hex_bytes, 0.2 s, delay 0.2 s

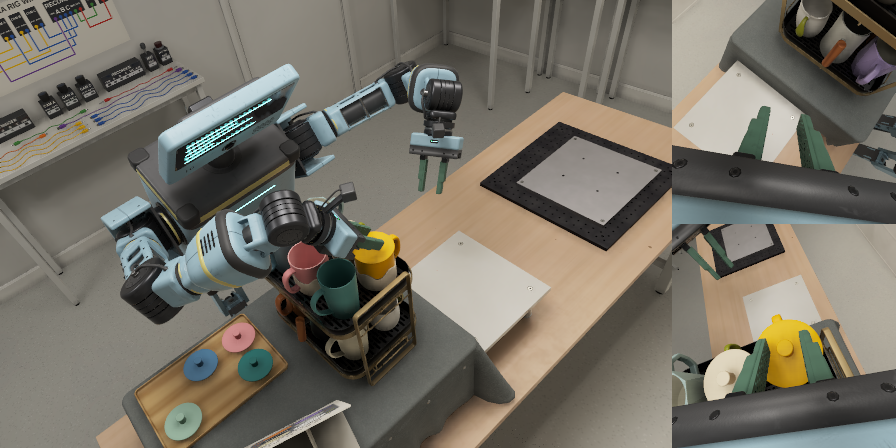R -48 684 654, 60 71 37, 52 1 -86, 34. L 94 784 888, -23 82 -53, -92 0 40, 31. Base. Camera 1237, -11 69 71, 99 16 0

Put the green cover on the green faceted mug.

7297B96588317CB7C0B14800800800800800800B74800800800
